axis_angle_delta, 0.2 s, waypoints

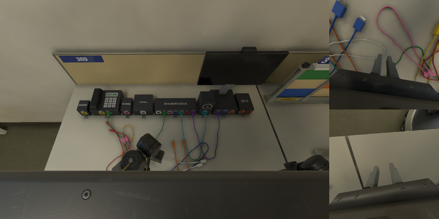R 197 -530 75, 0 0 -100, -17 99 0, 30. L 285 61 52, 0 1 -100, 35 94 1, 14. Base. Head 0 60. Camera 117 0 829, 50 0 -87, 0 -100 0

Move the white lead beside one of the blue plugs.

right position: 0.0 0.0 0.0
left position: 0.0 0.1 -1.2; rotation: -1.00 0.04 0.02 0.5
base: 0.0 0.0 0.0
head: 0.0 -0.1
